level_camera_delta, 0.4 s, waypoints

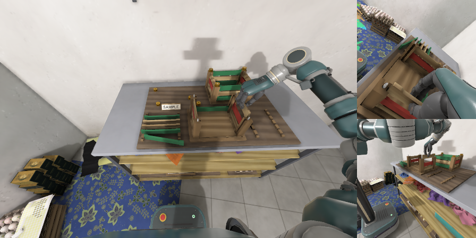R 294 392 396, -5 100 0, -100 -5 -3, 3, tips 15 37 124, 23 55 125, 6 55 125, -10 42 56, -22 42 51. Base. Camera 1359, -2 77 63, 100 2 0

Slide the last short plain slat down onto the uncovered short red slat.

R501521500499501501497t502513496i499493498m499494497r501499501l501499501 B501500500
